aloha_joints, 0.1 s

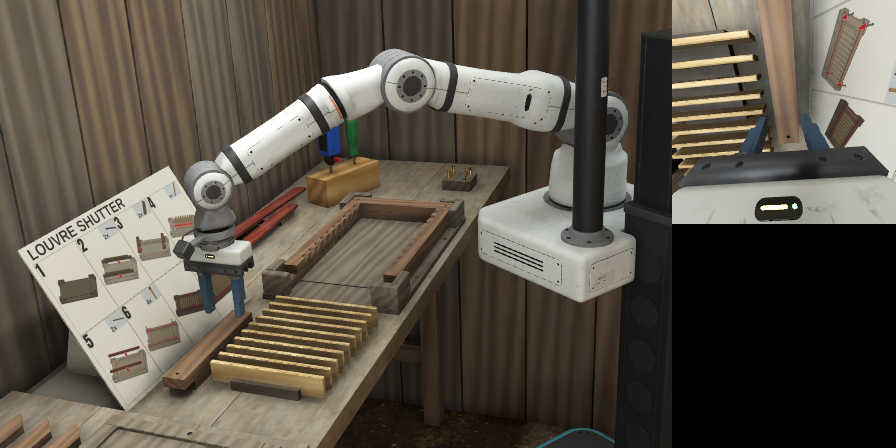R joints -77 66 49 0 65 -47, 229 712 78, 0 -1 -100, 83 56 0, 48. Torso joints 529. Base. Camera -1087 1289 769, 79 -49 -36, -55 -83 -7
[-1.339, 1.159, 0.853, -0.006, 1.134, -0.821, 0.44, 0.529, 0.000, 0.000, 0.000]

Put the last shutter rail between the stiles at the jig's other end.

[-1.344, 1.179, 0.813, -0.002, 1.147, -0.829, 0.44, 0.530, 0.000, 0.000, -0.001]
